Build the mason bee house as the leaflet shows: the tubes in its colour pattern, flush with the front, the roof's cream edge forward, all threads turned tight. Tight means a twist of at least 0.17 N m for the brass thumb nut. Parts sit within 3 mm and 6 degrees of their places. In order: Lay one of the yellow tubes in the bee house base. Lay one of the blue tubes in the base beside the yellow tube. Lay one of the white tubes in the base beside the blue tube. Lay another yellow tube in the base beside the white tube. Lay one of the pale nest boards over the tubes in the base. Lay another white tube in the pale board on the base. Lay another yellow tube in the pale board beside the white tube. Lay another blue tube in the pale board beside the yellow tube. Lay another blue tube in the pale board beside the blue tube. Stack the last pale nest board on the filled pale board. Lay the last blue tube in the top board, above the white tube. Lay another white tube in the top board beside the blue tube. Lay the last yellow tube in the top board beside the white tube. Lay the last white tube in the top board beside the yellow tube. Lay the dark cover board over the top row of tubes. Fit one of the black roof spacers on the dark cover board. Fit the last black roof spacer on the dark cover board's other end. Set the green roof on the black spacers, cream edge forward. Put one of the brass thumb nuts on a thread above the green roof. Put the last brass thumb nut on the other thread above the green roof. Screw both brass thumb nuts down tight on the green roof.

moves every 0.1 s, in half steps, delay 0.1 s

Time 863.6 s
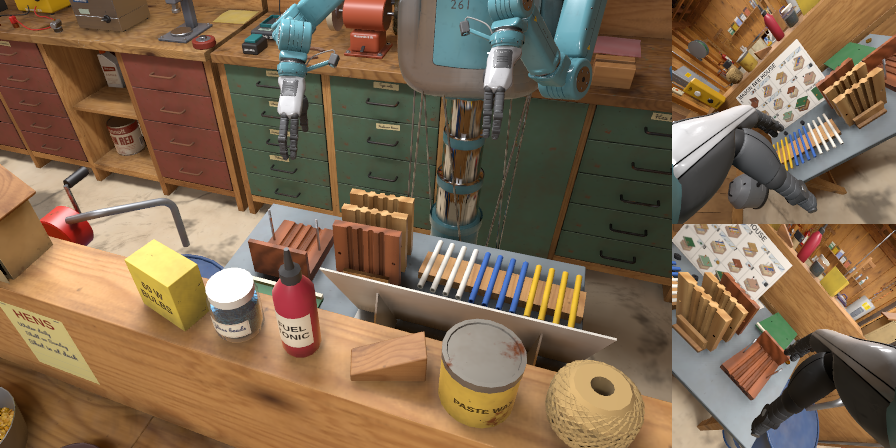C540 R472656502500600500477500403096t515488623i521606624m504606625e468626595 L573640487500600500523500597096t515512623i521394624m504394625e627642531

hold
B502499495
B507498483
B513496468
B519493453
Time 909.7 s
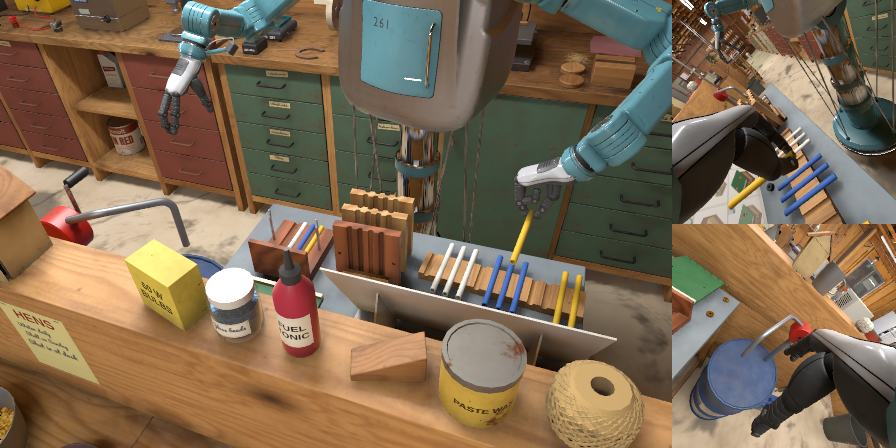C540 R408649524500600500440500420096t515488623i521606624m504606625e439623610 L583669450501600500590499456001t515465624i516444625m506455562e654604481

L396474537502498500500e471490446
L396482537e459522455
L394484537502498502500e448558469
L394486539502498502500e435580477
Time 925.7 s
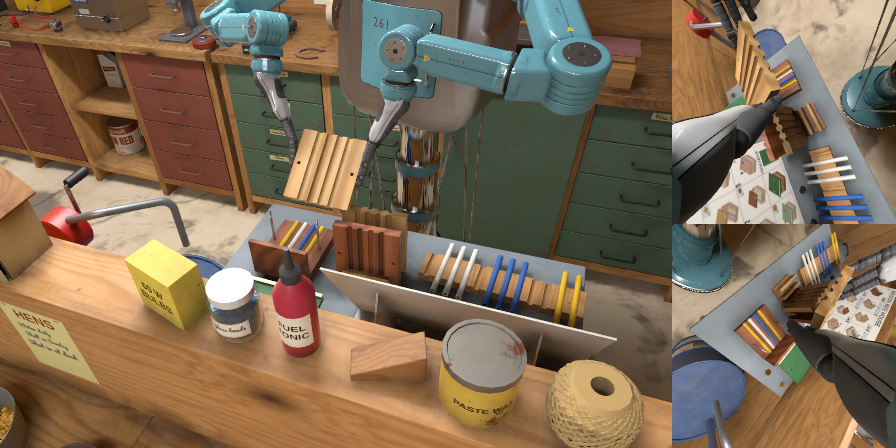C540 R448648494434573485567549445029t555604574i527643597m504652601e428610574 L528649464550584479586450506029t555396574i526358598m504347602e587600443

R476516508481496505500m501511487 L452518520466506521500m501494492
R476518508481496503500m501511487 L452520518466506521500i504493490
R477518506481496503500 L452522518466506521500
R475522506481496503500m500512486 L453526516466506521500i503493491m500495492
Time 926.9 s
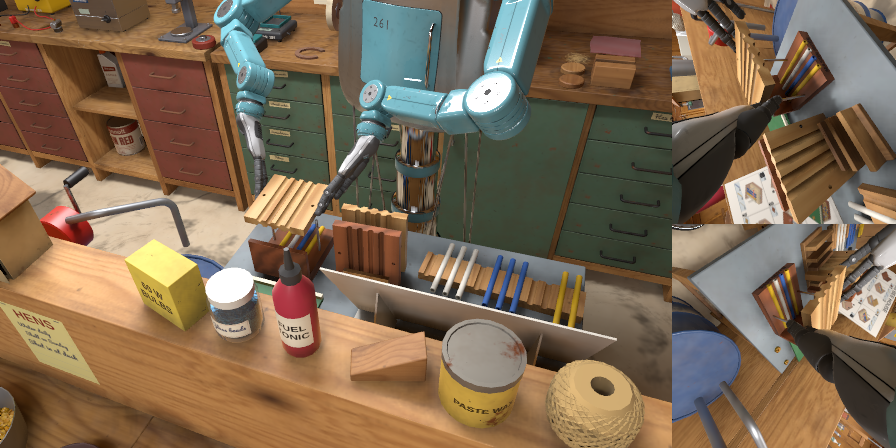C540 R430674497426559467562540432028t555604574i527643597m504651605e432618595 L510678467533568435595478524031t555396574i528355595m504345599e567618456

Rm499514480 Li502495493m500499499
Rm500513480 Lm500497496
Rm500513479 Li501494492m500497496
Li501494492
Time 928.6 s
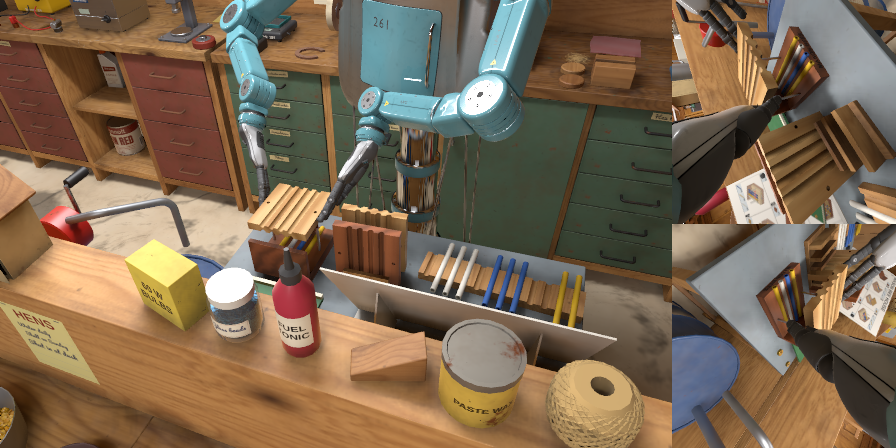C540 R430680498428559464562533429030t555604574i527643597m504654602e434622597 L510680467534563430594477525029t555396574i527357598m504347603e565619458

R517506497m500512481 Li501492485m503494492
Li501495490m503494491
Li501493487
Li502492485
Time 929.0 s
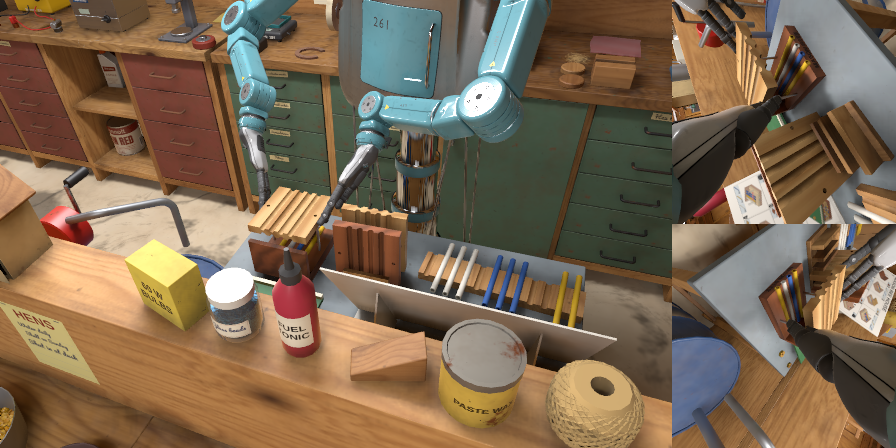C540 R430682498428559464562533429029t555604574i527643597m504653602e435622597 L510681467534563430594476525029t555396574i527358596m504346602e565620458

R517498495 L489498506i502492487
R517508495 L489508506i502492488m502495491
R519522495 L488520508i502491489m501496493
R519526495 L488524508m501495491
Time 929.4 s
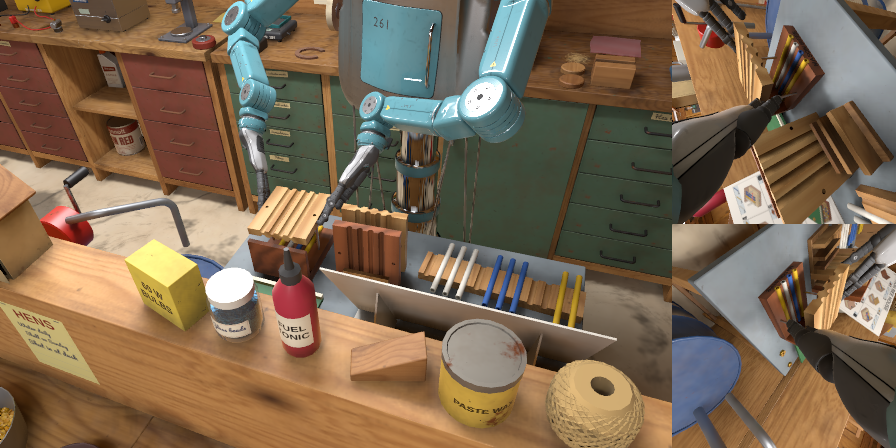C540 R430684498427559465562533429029t555604574i527643597m504653603e436623597 L510683467533563430594477524030t555396574i526357594m506345601e565621459

R519522495 L488522508m501496493e490504509
R519512495m500513479 L487512506i502493491m501496491
R519504495 L487504506m500497492
Rm500514478 Li503493492m500496491
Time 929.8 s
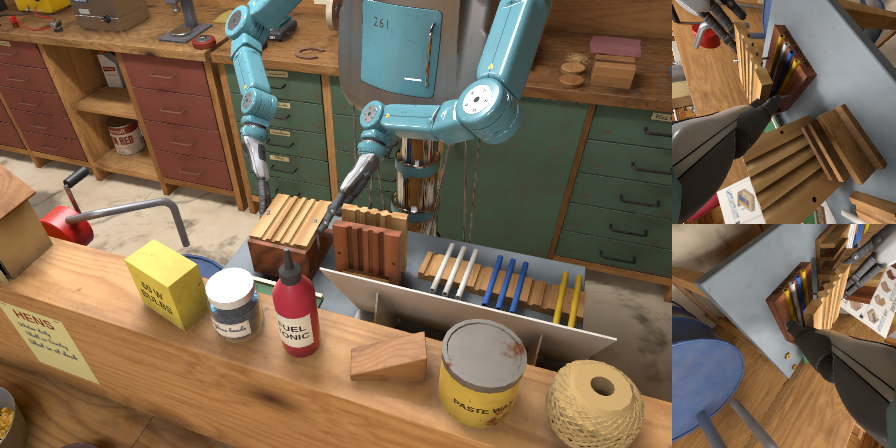C540 R430688498427559465562534429029t555604574i527643597m504652604e437625597 L510687467533563430594477524031t555396574i526356593m506345600e565622460

Rm500514480 Li503493492m500497492
Li503493492m500496494
R519508495 L488508508i503494492
R519524495 L488524508i503494492m500495496
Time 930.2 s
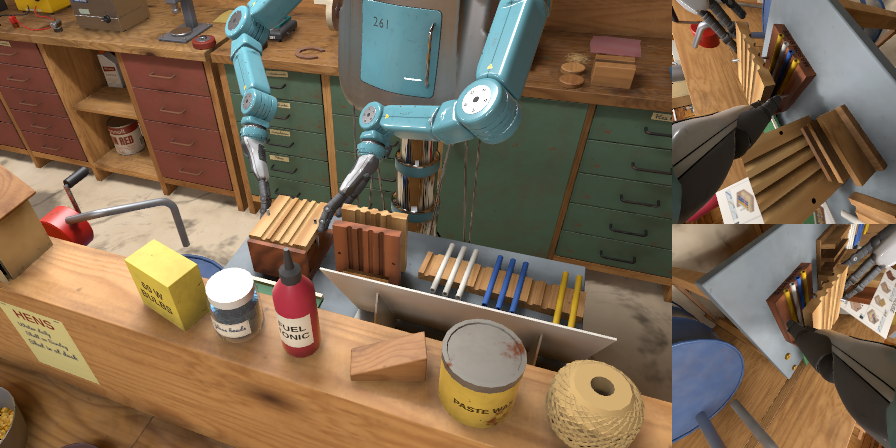C540 R430688498428559465562533429029t555604574i527643597m505652603e437625597 L510688467534563430594477524030t555396574i526356595m505347598e565622460

R519540495m500514480 L490538509
R517548495 L489546506i504494493m500495496
R517544495m500514479 L489544506
R519534493m500514478 L490536509m500496496
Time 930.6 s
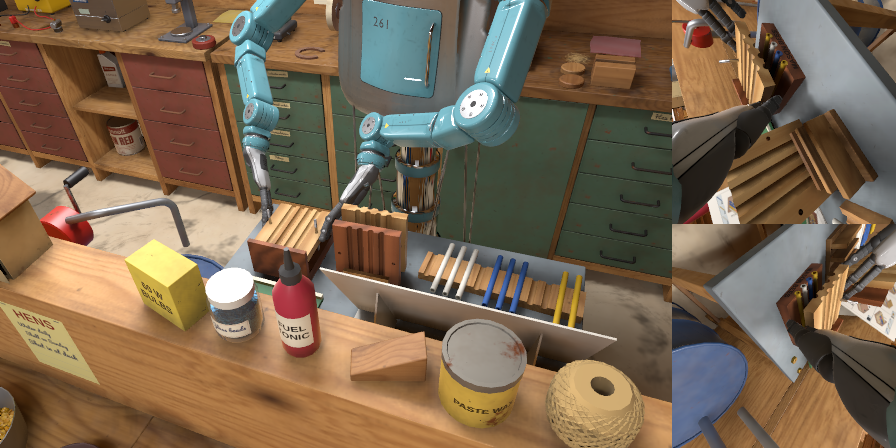C540 R430698498428559465562533429029t555604574i527643597m504653602e441630595 L510697467534563430594477525030t555396574i526356596m505347600e564626464

R519526495 L490526509m499496496
R519520495 L490520509m499496496
R519512495m501514477 L488510508i504494491m499497497
Lm499496496
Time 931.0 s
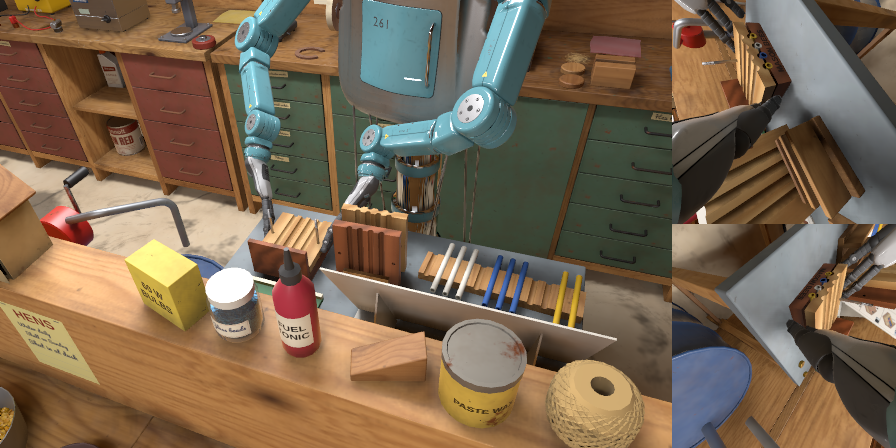C540 R430703498428559464562533429030t555604574i527643597m501654601e443632594 L510703467534563430594477525029t555396574i527356596m504347601e564629466

Lm500497497
R519502493m505513479 Li504493491
R519502493m506512480 Lm500496496
R511500498 L500498502
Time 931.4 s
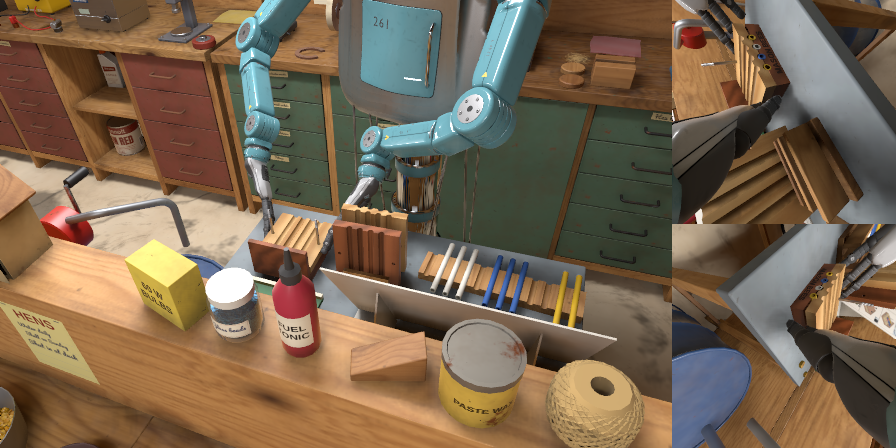C540 R430703498428560464563532429030t555604574i527643597m501654601e443632594 L510703467533563430594477524029t555396574i526357597m504348603e565629466

R500498502m507512481 L511496498m501495494e509490485
R493488505m507512481 L515484494i504493490
R489474506m505507488 L517470495
R491466507m502505491 L513464496i501495492m500500501
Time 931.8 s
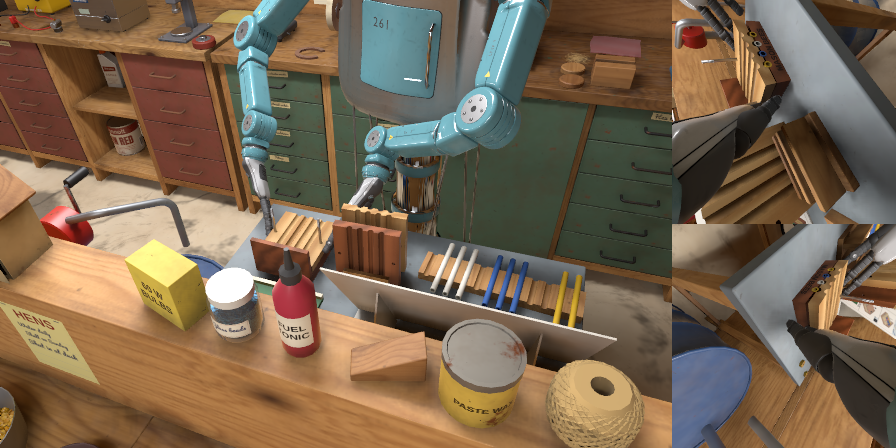C540 R428702499429560463564532430034t555604574i527643597m508662590e440629596 L513701466532564430595477523033t555396574i530353593m505343598e567626462

R495466503m501501498 L507466497i500497495m500503504
R496476501m500500501 L502478498i499499498m500504505
Rm496494509 Li498502504
Rm495491513 Li497503505
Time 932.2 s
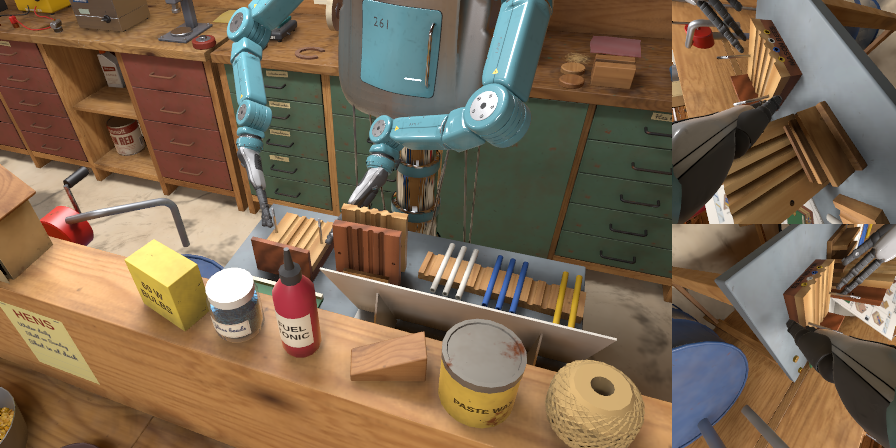C540 R427696500430560462565531430035t555604574i527643597m509664587e437626597 L514695466532564430595478522032t555396574i530351590m505346601e569624460

Rm496492512 Li498503504
Rm498495506 L502498500
L502486500i499502502
L500468500i499502502
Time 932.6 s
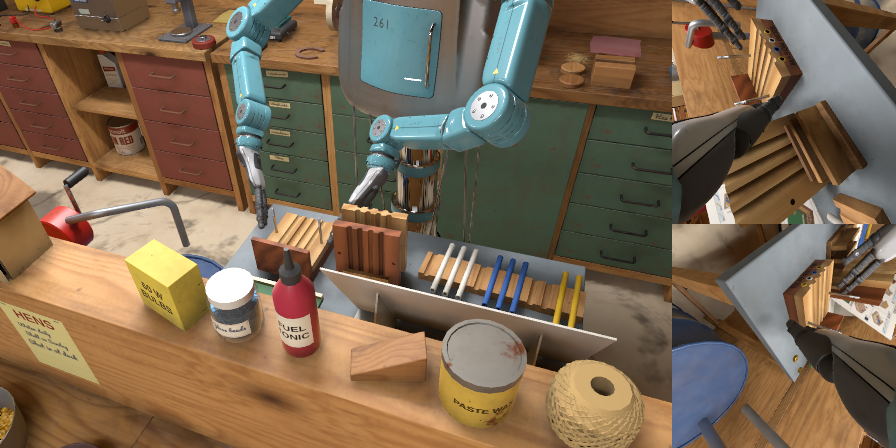C540 R427696500430560462565531430029t555604574i527643597m504652604e437626597 L514695466532564430595478522030t555396574i527355595m505347602e569624459

Rm500499500 L498442500e497474479
Rm500503496 L500420500i500501501e498462473
L500404498e499458471
L500398500e498458475
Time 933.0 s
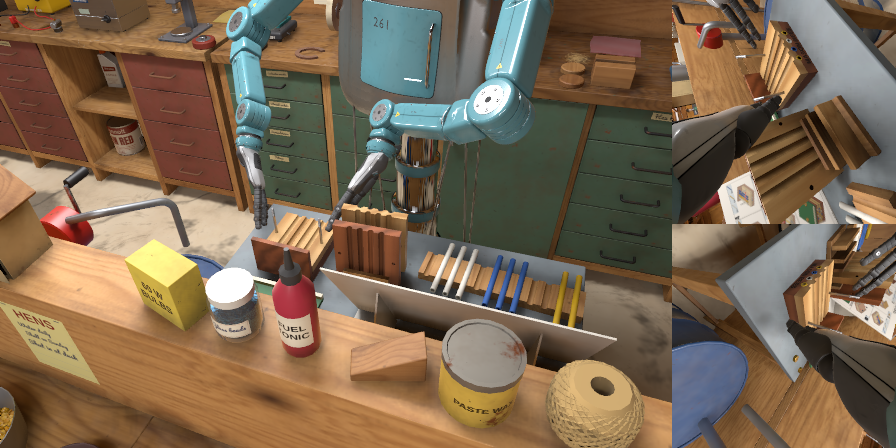C540 R427696500430560462565531430027t555604574i527643597m504649607e437626597 L514681466531564430595478522029t555396574i526357597m505347602e569617454

L500400500e493458479
L500406500
L500426500
L500450500
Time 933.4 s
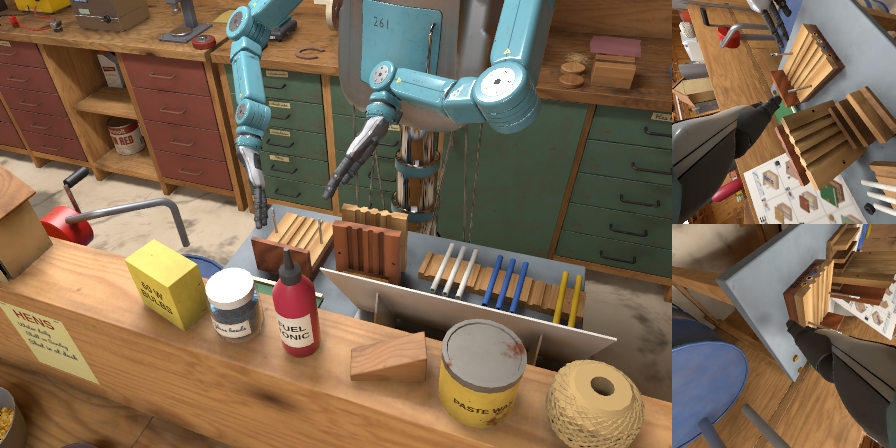C540 R427696500430560462565531430028t555604574i527643597m504650606e437626597 L514660466531564430595478522029t555396574i527357597m505347602e569609450

L500474500
Rm500499500
Rm500503496
Rm500504495 L500500500
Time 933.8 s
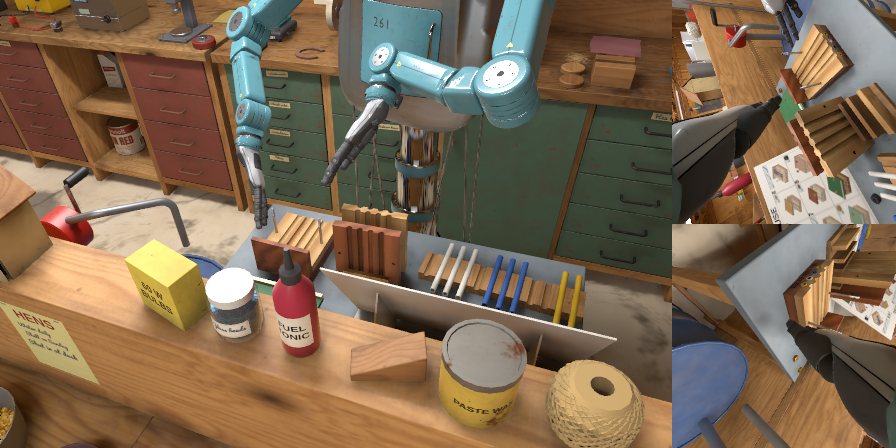C540 R427696500430560462565531430027t555604574i527643597m504648608e437626597 L514655466531564430595478522029t555396574i527357597m505347602e568607450

hold
Lt507505503i498503504m499504504
Lt522527517i495513513m499534522
Lt518557535i491522519m499585515
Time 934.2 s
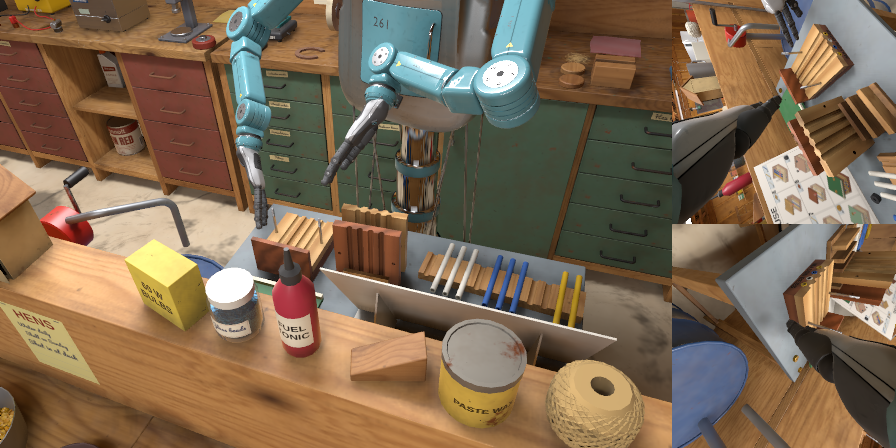C540 R427696500430560462565531430028t555604574i527643597m504650606e437626597 L514655466532564430595478522029t558398576i526358599m504349604e568607450

Rm500499500 Lt490583546i491529520m502602476
Rm500503496 Lt444593535i494522514m503574452
Lt446563519i497517509m503529456
Lt459536502
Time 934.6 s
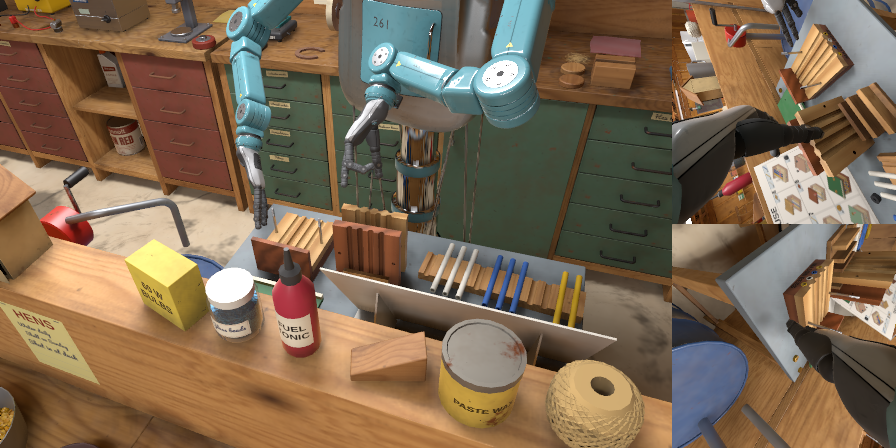C540 R427696500430560462565531430027t555604574i527643597m504649608e437626597 L514655466532564430595478522052t544488626i516387621m506455585e568608450

Lt485515496m500501495
Lt493502499i500503501
L509508497506502501500t496493500i500506501
R498500502m500499500 L519516495514506502500t498486501i500511501
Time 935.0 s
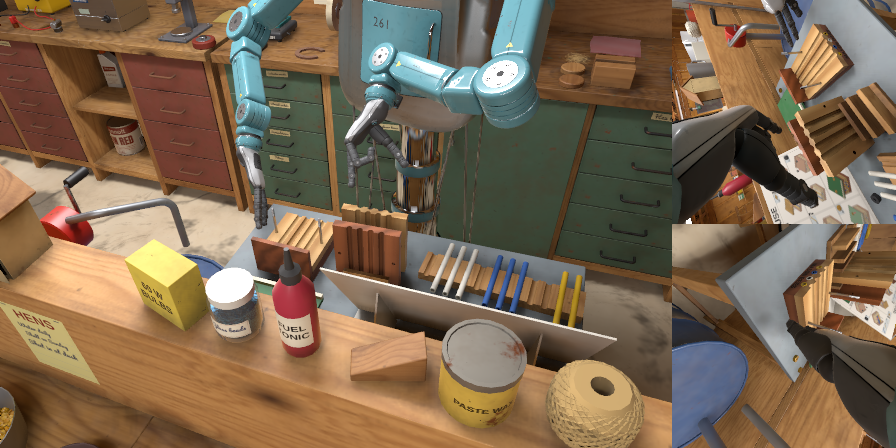C540 R427696500430560462565531430028t555604574i527643597m504650606e437626597 L514655466531564430595478522067t517509624i515397625m506457575e569608449

R495500505m500503496 L532526493520512503500t499487500i500511500
R493500507 L538532492524516504500t500489500
R491500507 L542532493526518502500t500489500i500508499
R488500508 L543532495528518503500t500486500i500512500
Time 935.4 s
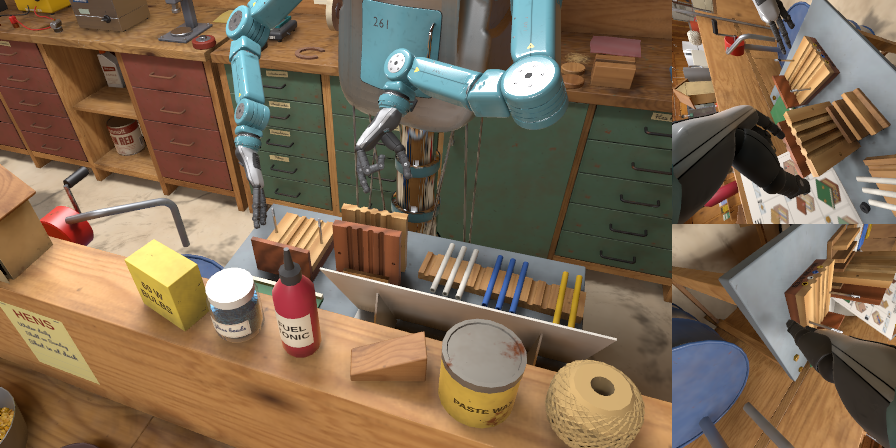C540 R426696501430560462565531430027t555604574i527643597m504649607e437625598 L521661465524575438597477510046t516494624i516409625m506457575e586606445

R486500510 L543532495528516505500t500487500i500513500e595476492
R486500510 L545532497528516505500t500490500i500513500
R484500511 L545530497528516503500t500492500i500512500
R482500513 L545528497530516503500t500492500i500512500
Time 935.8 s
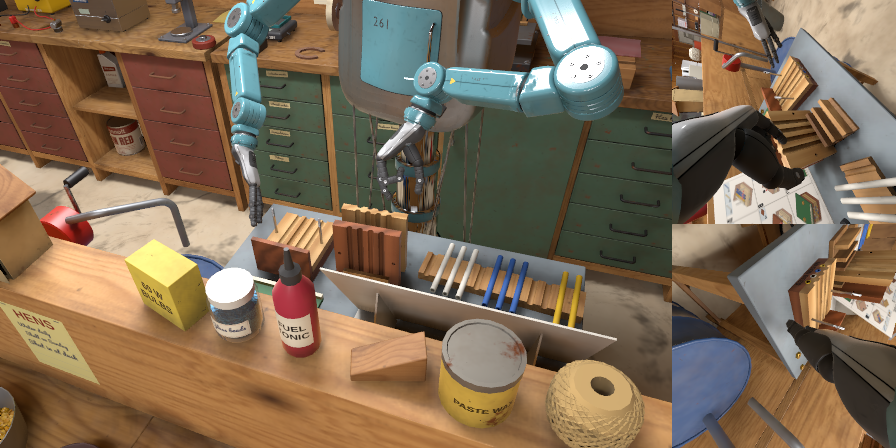C540 R423696503430560462565531430028t555604574i527643597m504650606e436623599 L530669464515586452598479493024t516479625i516425625m506457575e606601445

R479500515 L545528497530518505500t500491500i500511500
R481500515 L547526498528518505500t500500499i500501500
R481500515 L547524498528516505500t500495499i500505499m500500498
R482500513 L547524498528516503500t500497500i500503500m500500499
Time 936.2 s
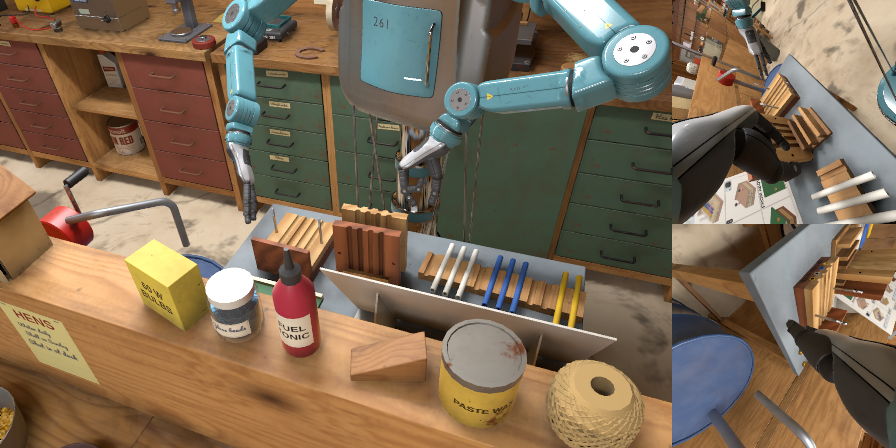C540 R419696506430560462565531430028t555604574i527643597m504650606e435621601 L540675465507595469596485477013t515473624i516434625m506457575e622595448

R484500511 L549526500528518503500t500497500
R486500510 L547528500528518505500t500497500i500502500m500500501
R488500508 L539536498524514504500t500497499i500503499
R491500507 L533544497520510503500t499500500i500501500e493494495
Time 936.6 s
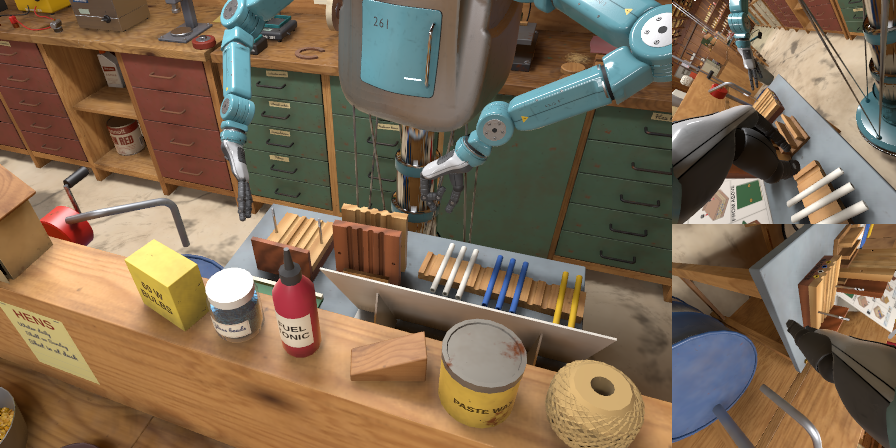C540 R415696508430560462565531430028t555604574i527643597m504650606e434619603 L550681465502599488593494463007t516469624i516438625m506457574e628590450

R491500507 L529550499516510503500t499500500i500501500e487506494
R493500505 L520558499512506502500t500496499i500505499m500500498e484526497
R493500505 L512566500508504501500t501491498i501510497m500500497e489544504
R493500505 L508556501t500501500i500499500m500499500e492548509
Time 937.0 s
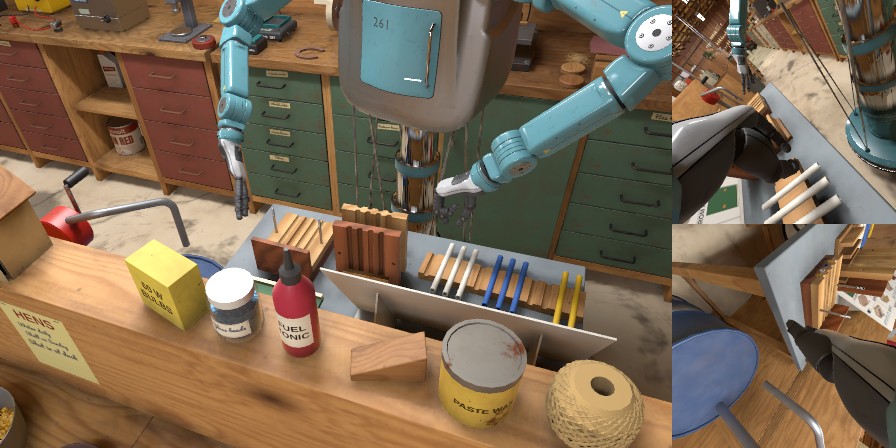C540 R414696510430560462565531430028t555604574i527643597m504650606e433618603 L555693465500600499591500458003t515467624i516441625m506457573e625595449

L504538501t500499500i500501500m500500501
R498500502 L500518500500502500500t499505502i499493502m500500502
L500506500t500502501
hold
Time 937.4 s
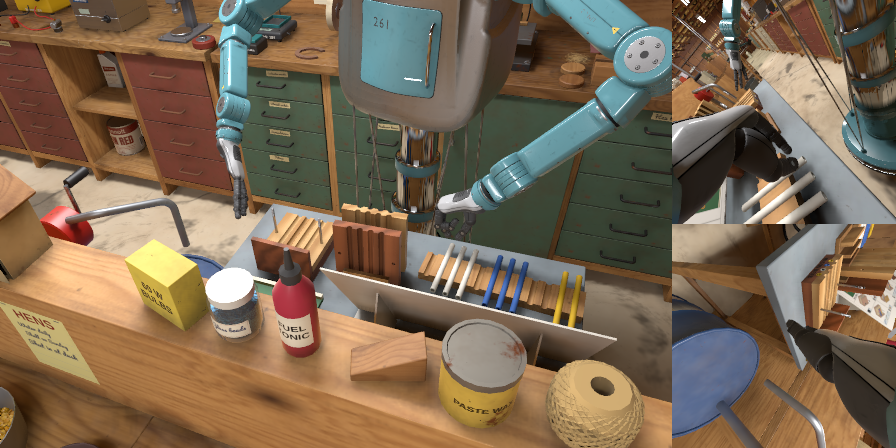C540 R413696510430560462565531430028t555604574i527643597m504650606e433618603 L556700465500600500590500456003t515466624i516441625m506457574e624599450

hold
hold
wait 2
L500512500
L500522500
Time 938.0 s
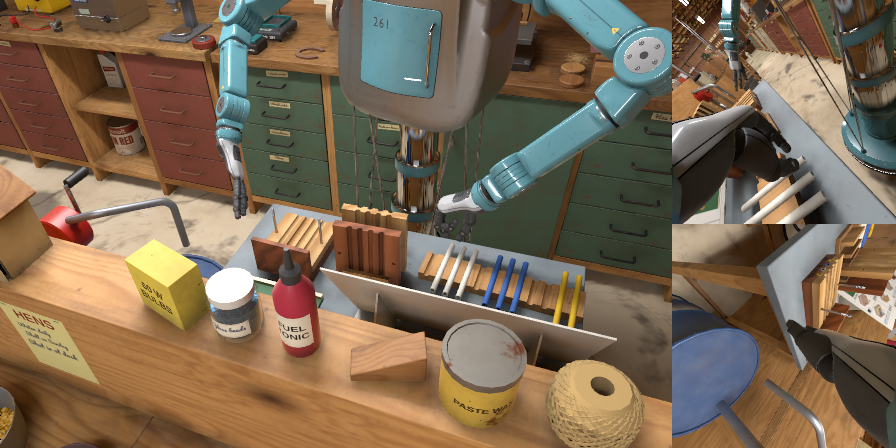C540 R413696510430560462565531430028t555604574i527643597m504650606e433618603 L556700465500600500590500456005t515467624i516439625m506457574e624600450

L500526500
L500526500
L500524500
L502520500t500497500i500502500
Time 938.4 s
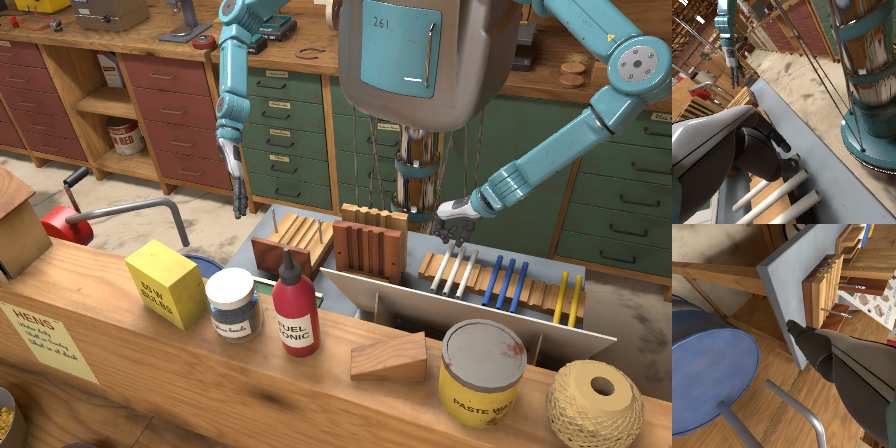C540 R413696510430560462565531430028t555604574i527643597m504650606e433618603 L556706465500600500590500456005t515467624i516439625m506457574e623604451

L500510500t500495500i500504500
L500504500500502500500i500504500
Lt500498500
Lt500496499i501504499
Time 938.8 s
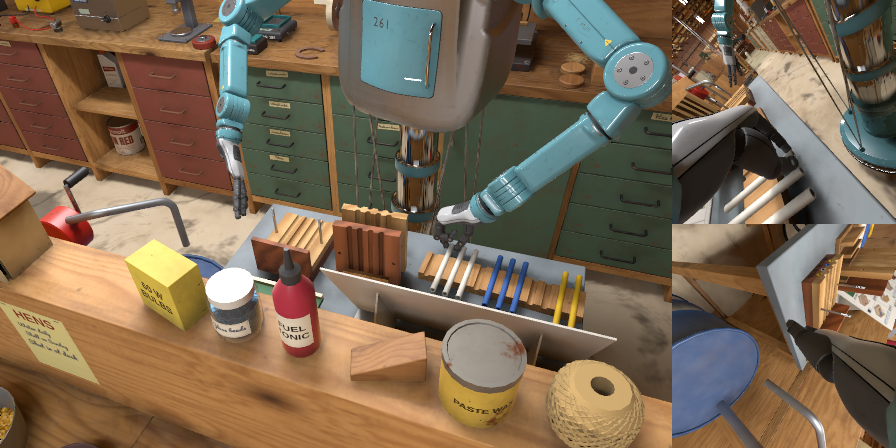C540 R413696510430560462565531430028t555604574i527643597m504650606e433618603 L556708465500600500590500455001t515465625i516441626m506457574e623605452

Lt501492497i502508497m500500497
Lt501488496i502511496
Lt501489496m500500497
L500492500t501488496i501511496m500500497
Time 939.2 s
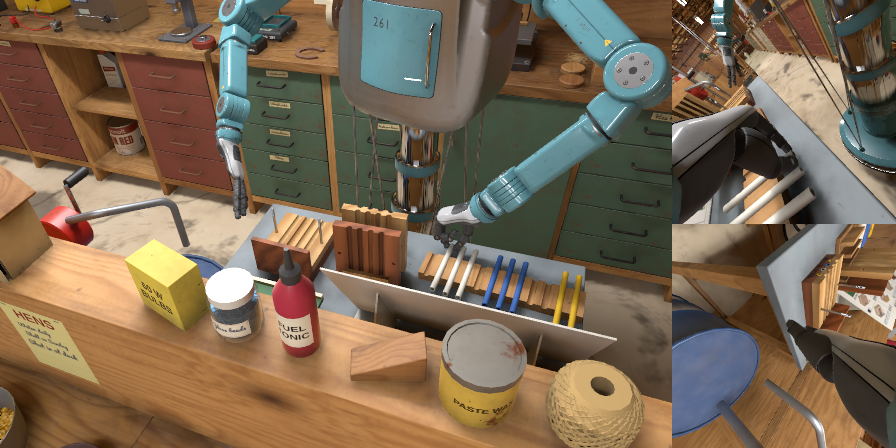C540 R413696510430560462565531430028t555604574i527643597m504650606e433618603 L556708465500600500590500455000t515464624i516442625m506456572e623605452

L500476500m500500497
L500452500m500500497
L500428500e518442489
L496410499m500500497
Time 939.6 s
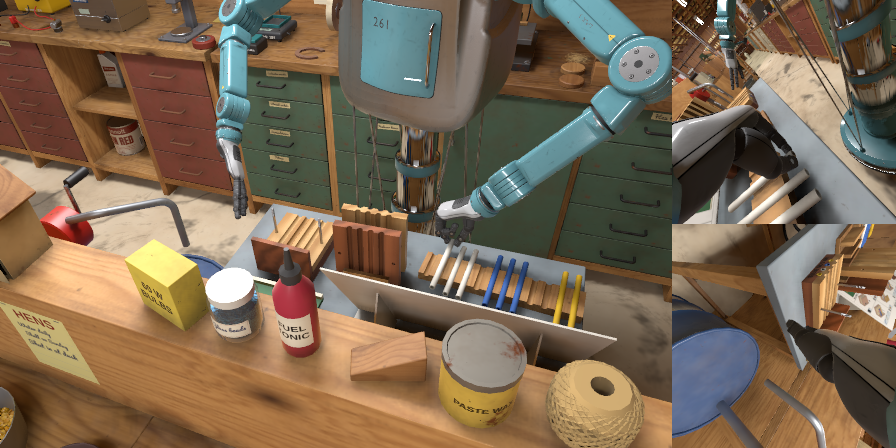C540 R413696510430560462565531430028t555604574i527643597m504650606e433618603 L556700465499600500590500455000t515464624i516442625m506456568e625598450

L491400503
L483400507
L468402509500498498500m500500497
L453410512502498498500
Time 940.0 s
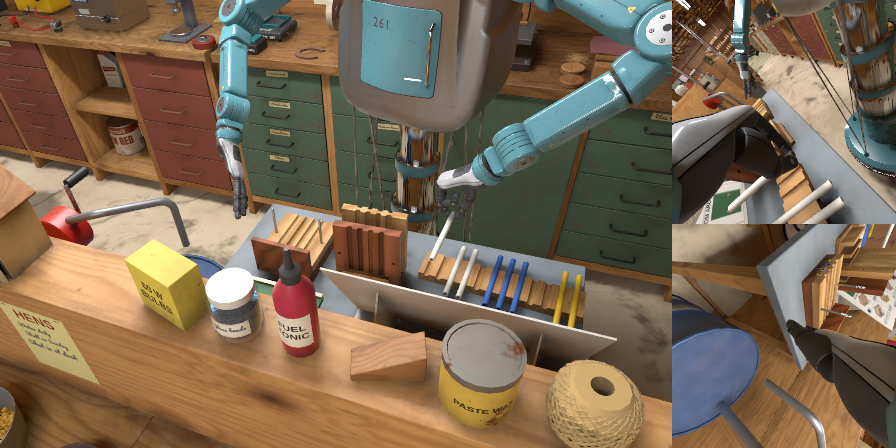C540 R413696510430560462565531430028t555604574i527643597m504650606e433618603 L553679466500600500590500456000t515463624i516442625m507456566e631588451

L436420518
L421436521502498500500m500499498e445482468
L411452523
L404468526502498500500
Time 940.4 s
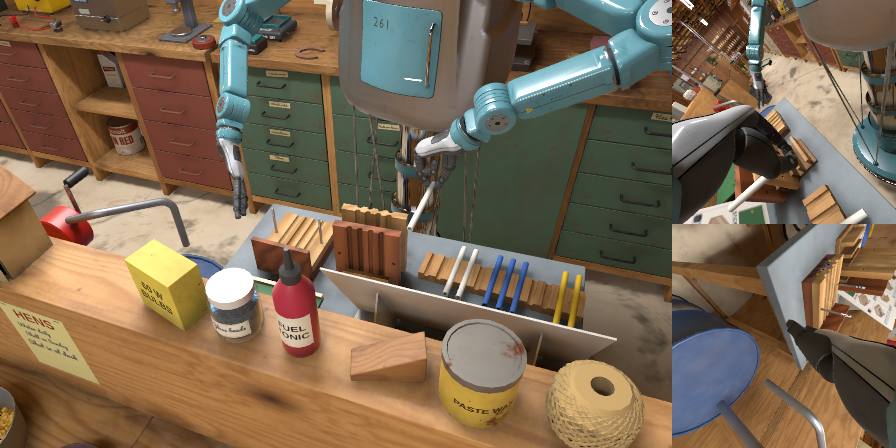C540 R413696510430560462565531430028t555604574i527643597m504650606e433618603 L539663470500600501590500457000t515463624i516442625m507455563e621584445

L400484528502496500500
L398494527502496500500
L398500527
L398506527502498500500
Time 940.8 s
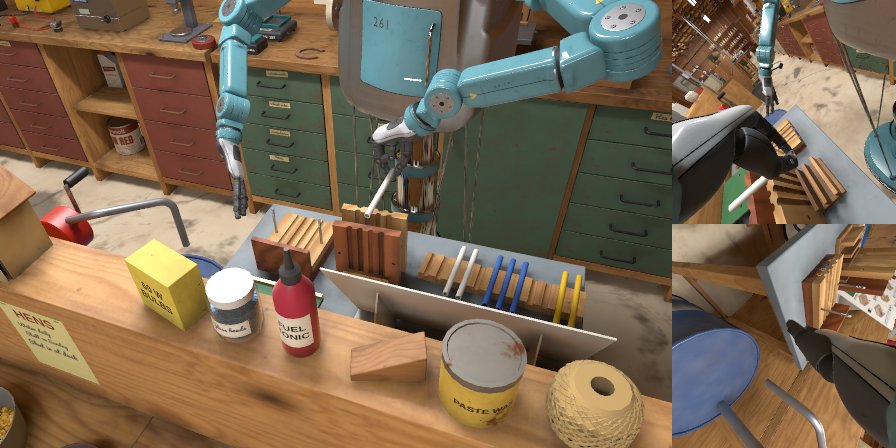C540 R413696510430560462565531430028t555604574i527643597m504650606e433618603 L517660476501600502591500459000t515463624i516442625m507455562e598587440

Rm500499500 L400512528502496500500e392518504
Rm500503496 L402524528e399522511
L407540525500498502500e405532520
L419558521500498500500
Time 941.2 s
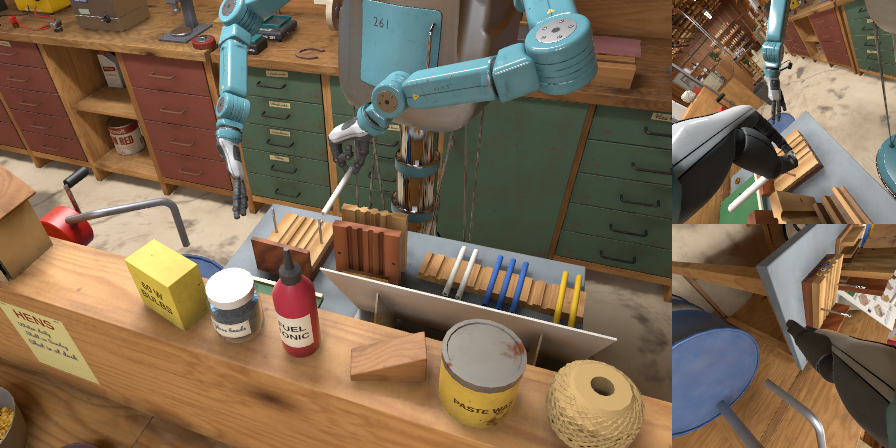C540 R413696510430560462565531430027t555604574i527643597m504648608e433618603 L496664482501600503592500460000t515463624i516442625m507455562e576592443

L435576515500498500500
L453588512
L472592507500498502500
L488584502
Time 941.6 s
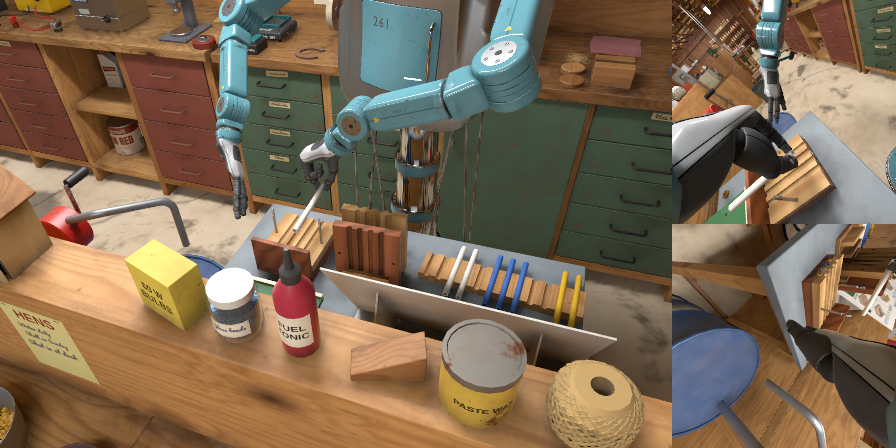C540 R413696510430560462565531430028t555604574i527643597m504650607e433618603 L483680486502600504592500461000t515463624i516442625m507455562e563603450

L496564499
L500538498
L500516498
hold
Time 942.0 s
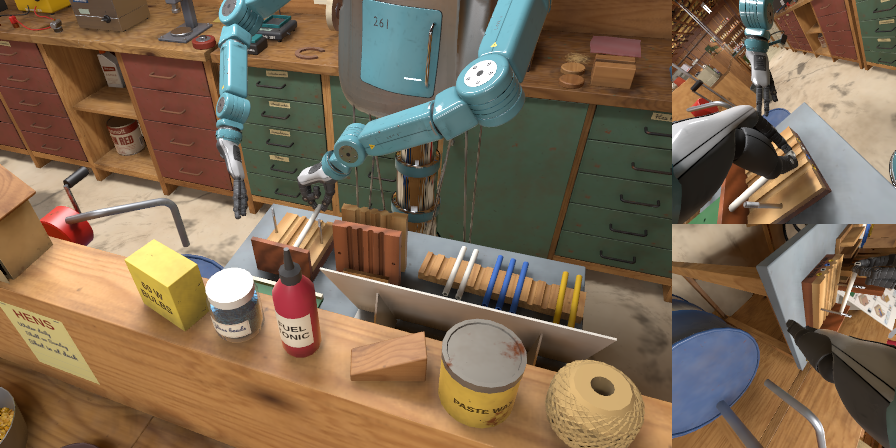C540 R413696510430560462565531430028t555604574i527643597m504650606e433618603 L482691486501600503592500462000t515463624i516442625m507455562e562609453

hold
hold
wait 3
L505512497502502498500
L507522493506502499500e496502501
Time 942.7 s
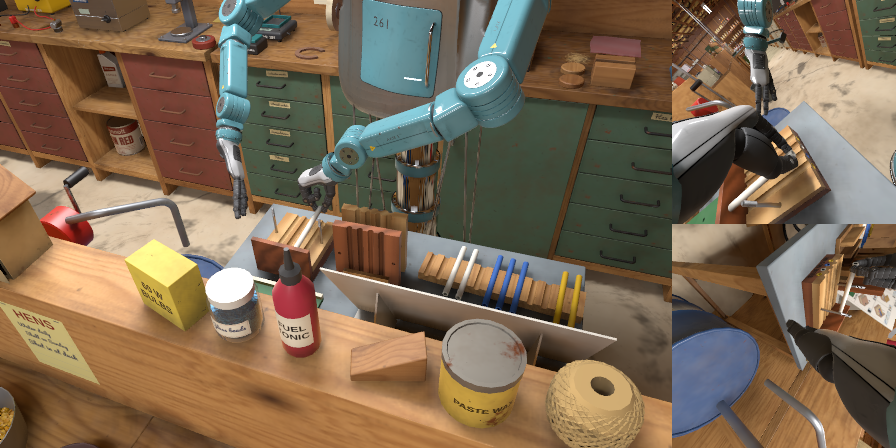C540 R413696510430560462565531430028t555604574i527643597m504650606e433618603 L482692486502600504592500461000t515463624i516442625m507455562e562609453

L507526493506502499500
L505524495
L502522498502500498500
L500516500
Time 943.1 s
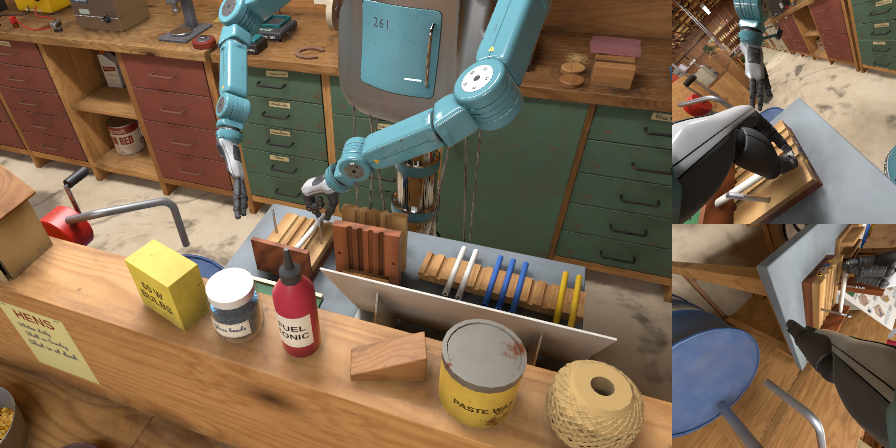C540 R413696510430560462565531430028t555604574i527643597m504650606e433618603 L483698485503600507592500461000t515463624i516442625m507455562e562611454

L500510500
hold
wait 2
Lt501494498i501506498
Lt501500500i500501500
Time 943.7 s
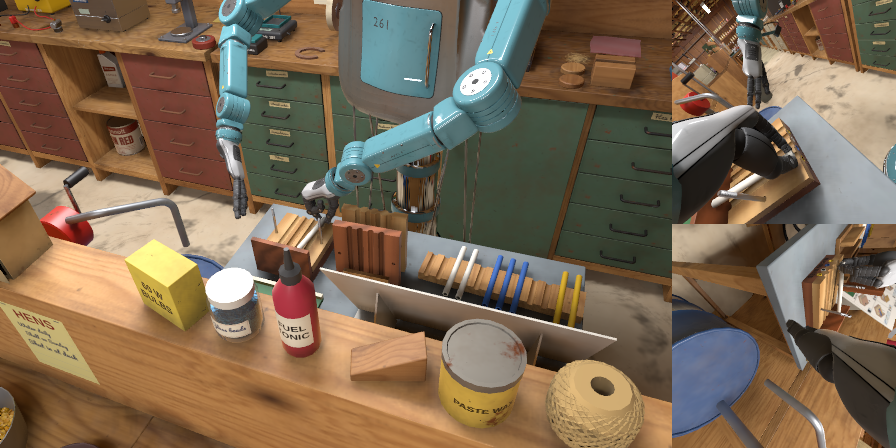C540 R413696510430560462565531430028t555604574i527643597m504650606e433618603 L483699485503600507592500461002t515465624i516441625m507455562e561612455

Lt500501500i500499500
Lt500501500i500498500
Lt500502500i500498500
Li500498500
hold
Lt500502500m500500502
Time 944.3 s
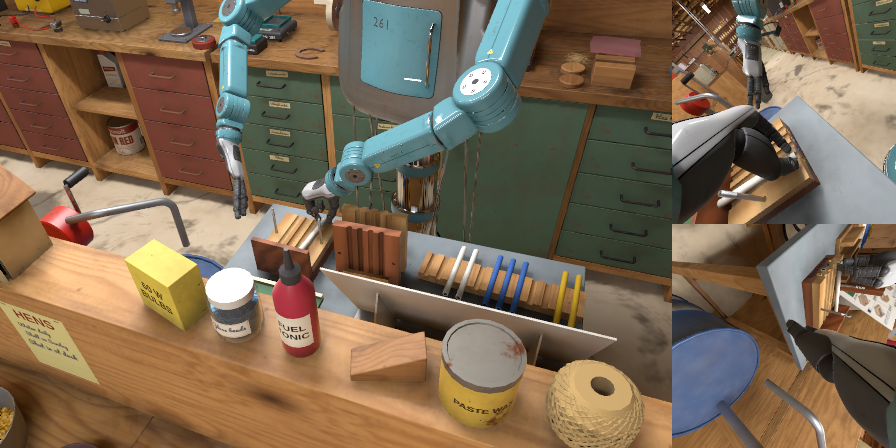C540 R413696510430560462565531430028t555604574i527643597m504650606e433618603 L483699485503600507592500461005t515467624i516439625m507455562e561612455

Lm500501507
Lm500501505
Lt500501500m500501508
hold
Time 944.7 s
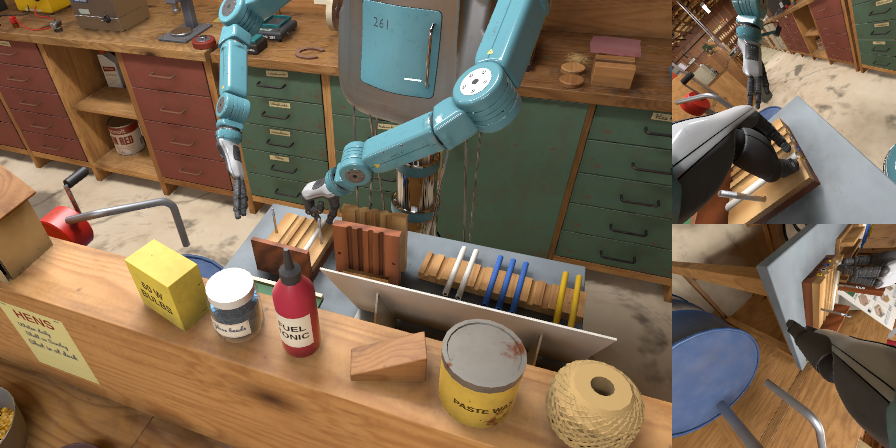C540 R413696510430560462565531430028t555604574i527643597m504650606e433618603 L483699485503600507592500461006t515468624i516438626m507456568e561612455

Lm499500505
L500490500t500499500
L500474500m500500502
L518466491500496500500
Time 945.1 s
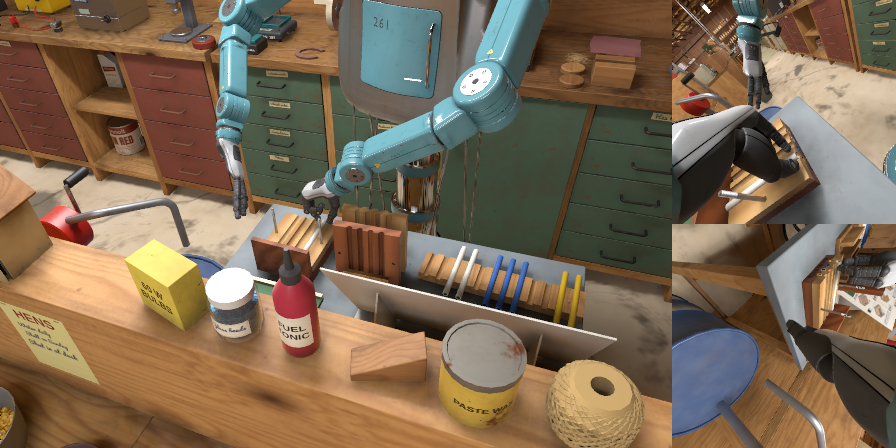C540 R413696510430560462565531430028t555604574i527643597m504650606e433618603 L483697485503600507592500461006t515468624i516438626m506456573e562611454

L550470478498486500500m500500501
L577482466498480500500
L592492461498478500500
L598500460498478500500
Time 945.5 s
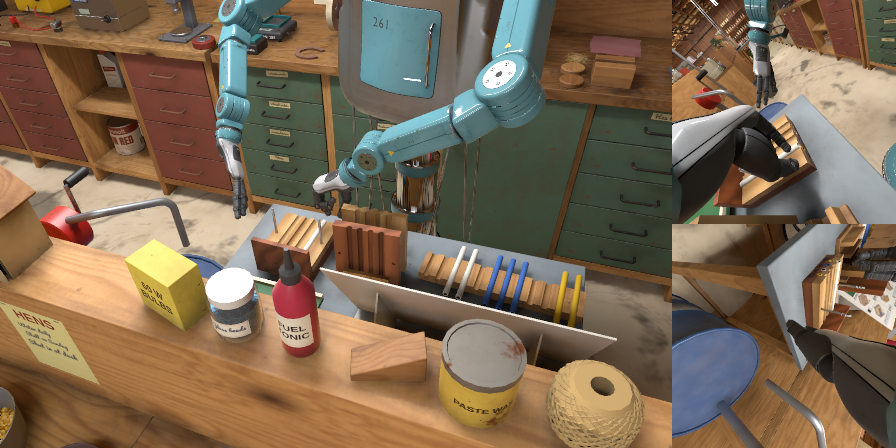C540 R413696510430560462565531430028t555604574i527643597m504650606e433618603 L495692479502600506596500471005t515467624i516438625m506457574e578607447

L600502460498482500500
L600502460498484502500
L600500458498486502500
L600502460498488500500
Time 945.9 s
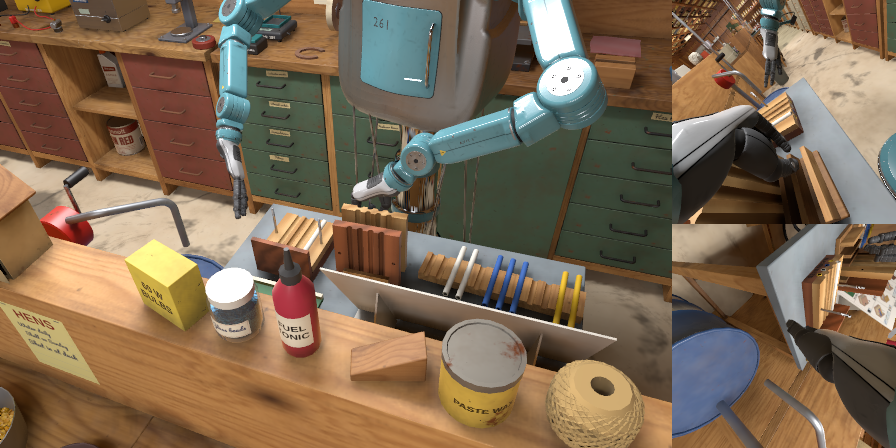C540 R413696510430560462565531430028t555604574i527643597m504650606e433618603 L516692470500600504599500484005t515467624i516438625m506457574e603607446

L600500460498492500500
L602502462498494500500
L602502462e569452510
L599502464498500500500e556446507
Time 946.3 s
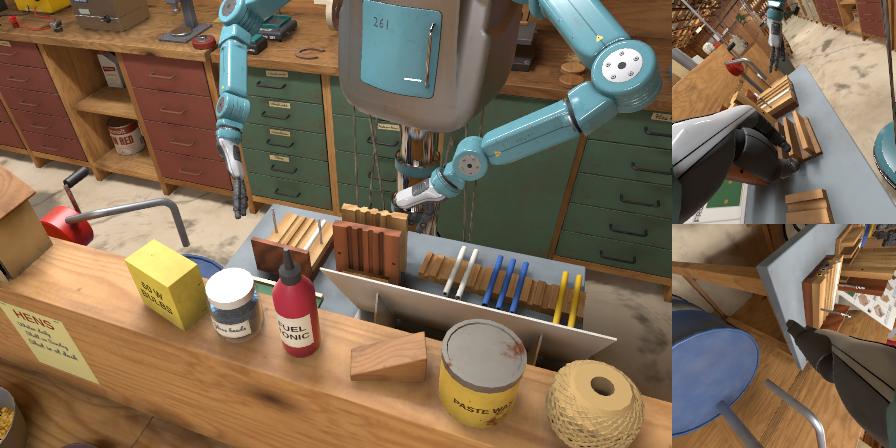C540 R413696510430560462565531430028t555604574i527643597m504650606e433618603 L538692462500600503600501490005t515467624i516438625m506457574e621599449

L597500464498502500500
L582502473
L554500481500502498500
L529504487498502498500e502482500
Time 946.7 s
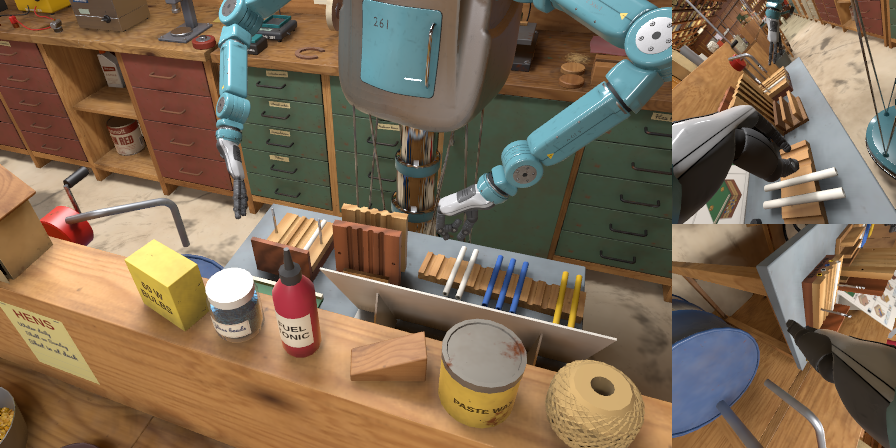C540 R413696510430560462565531430028t555604574i527643597m504650606e433618603 L557692456499600502599501489005t515467624i516438625m506457574e626588448

Rm500499500e502500500 L520504489e538520525
Rm500503496 L529502495500502498500e558532540
L534496492500504500500e547518534
L528498491500504500500
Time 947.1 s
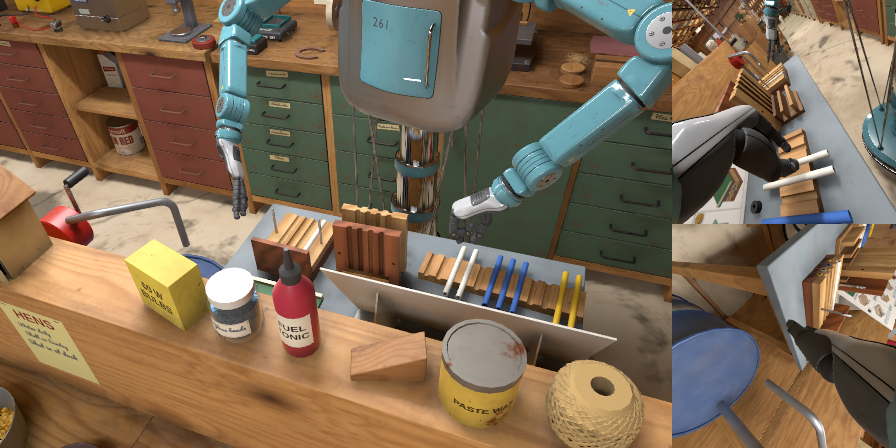C540 R413696510430560462565531430027t555604574i527643597m504648608e433618603 L563692453500600501599500488005t515467624i516438625m506457574e635592454

L522500492500504500500
L534502490500504500500
L566502481500508500500
L594500471498514500500
